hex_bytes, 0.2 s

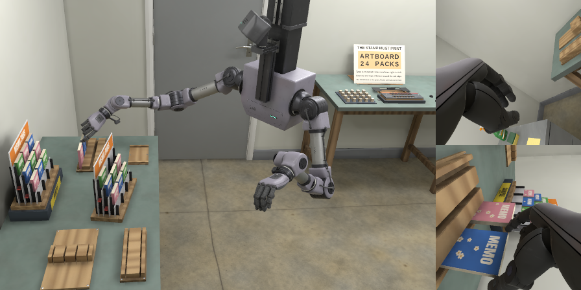R -601 1070 1884, -78 61 -13, 8 -10 -99, 56, tips 14 -2 124, 25 95 125, 5 43 74, -11 40 66, -27 37 59. L 217 962 1243, -22 80 -55, 74 50 45, 14, tips 15 -32 124, 22 -62 125, 5 -61 125, -12 -62 122, -31 -63 110. Base. Camera 1189, 3 50 87, 100 -6 0

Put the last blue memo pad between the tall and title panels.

80B7FD80B7FD7FC7F969B800800800800800800800800800800800800800800800800800800800800800D8E800800800800800800800800800800800800800800800800800800
